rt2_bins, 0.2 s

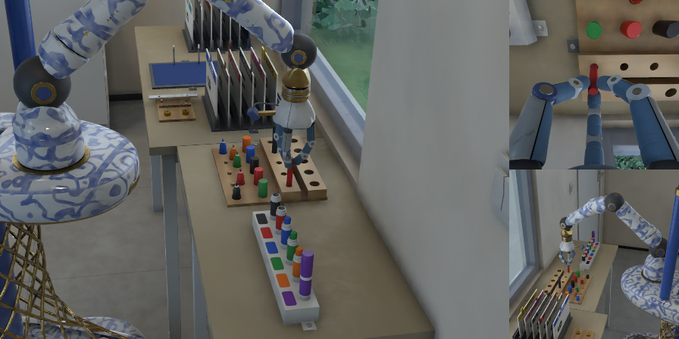R 550 164 92, -1 0 -100, 13 99 0, 11, tips 0 -15 147, 11 6 147, -11 7 147. Base. Camera 758 -1243 867, -18 85 -49, 98 22 3

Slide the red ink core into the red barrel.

0 128 128 128 128 128 128 255 128 130 127 125 127 127 130 127 127 128 128 128
